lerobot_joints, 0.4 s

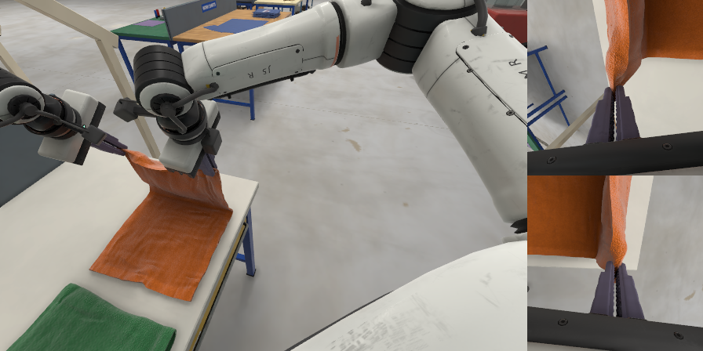R joints 109 17 -105 98 -96 82 31, 518 -66 1020, 37 -14 -92, 70 -61 37, 5. L joints 88 30 -85 79 -111 64 -75, 684 127 1019, 55 -18 -82, -63 55 -55, 4. Torso joints 391. Base. Head -24 46. Camera 144 -33 1362, 64 -29 -72, -41 -91 0
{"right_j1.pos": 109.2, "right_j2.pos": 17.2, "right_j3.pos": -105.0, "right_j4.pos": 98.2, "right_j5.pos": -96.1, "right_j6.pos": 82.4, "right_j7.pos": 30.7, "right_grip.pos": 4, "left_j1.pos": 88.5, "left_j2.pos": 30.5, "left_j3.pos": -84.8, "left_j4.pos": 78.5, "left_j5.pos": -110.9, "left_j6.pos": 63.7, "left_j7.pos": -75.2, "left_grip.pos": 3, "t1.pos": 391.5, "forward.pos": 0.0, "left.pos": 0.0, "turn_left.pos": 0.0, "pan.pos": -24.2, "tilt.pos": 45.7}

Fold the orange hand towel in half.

{"right_j1.pos": 107.6, "right_j2.pos": 14.4, "right_j3.pos": -105.3, "right_j4.pos": 101.3, "right_j5.pos": -97.3, "right_j6.pos": 82.1, "right_j7.pos": 36.4, "right_grip.pos": 0, "left_j1.pos": 85.7, "left_j2.pos": 37.9, "left_j3.pos": -84.9, "left_j4.pos": 87.0, "left_j5.pos": -111.4, "left_j6.pos": 61.6, "left_j7.pos": -74.1, "left_grip.pos": 0, "t1.pos": 391.5, "forward.pos": 0.0, "left.pos": 0.0, "turn_left.pos": 0.0, "pan.pos": -24.2, "tilt.pos": 45.7}
